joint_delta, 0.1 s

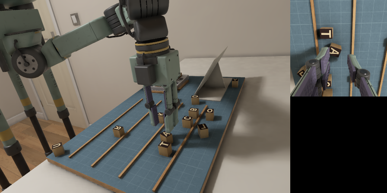R joints -29 104 87 87 -104 -94 42, 758 -155 75, -1 1 -100, -98 20 1, 30. Torso joints 583. Base. Camera 893 -506 295, -40 83 -39, 92 36 -16

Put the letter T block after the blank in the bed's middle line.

R555501512454507504497500 B500500500
